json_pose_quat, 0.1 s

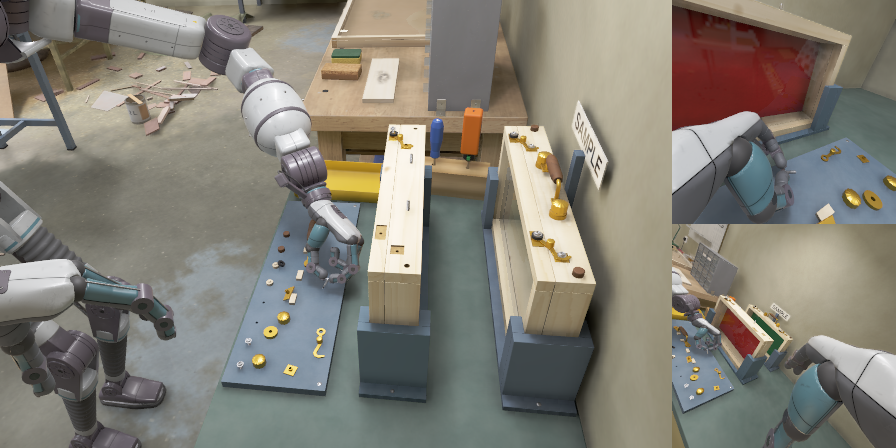R 620 -516 346, 25 15 -96, 84 46 29, 119, tips 21 -14 152, 30 130 154, 6 130 155. L 773 -71 24, -16 -63 -76, -97 24 0, 0, tips 24 -43 134, 28 -69 136, 9 -54 83. Base. Camera 952 -829 783, -16 77 -62, 99 15 -6
{"right": {"position": [0.620, -0.516, 0.346], "rotation": [0.071, 0.502, 0.852, 0.131], "gripper": 0.119, "thumb": [0.021, -0.014, 0.152], "index": [0.030, 0.130, 0.154], "middle": [0.006, 0.130, 0.155]}, "left": {"position": [0.773, -0.071, 0.024], "rotation": [0.272, 0.580, -0.739, 0.211], "gripper": 0.000, "thumb": [0.024, -0.043, 0.134], "index": [0.028, -0.069, 0.136], "middle": [0.009, -0.054, 0.083]}, "base": [0.000, 0.000, 0.000]}

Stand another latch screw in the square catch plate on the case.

{"left": {"position": [0.772, -0.071, 0.031], "rotation": [0.273, 0.579, -0.739, 0.210], "thumb": [0.025, -0.046, 0.132], "index": [0.028, -0.065, 0.134], "middle": [0.009, -0.054, 0.084]}}
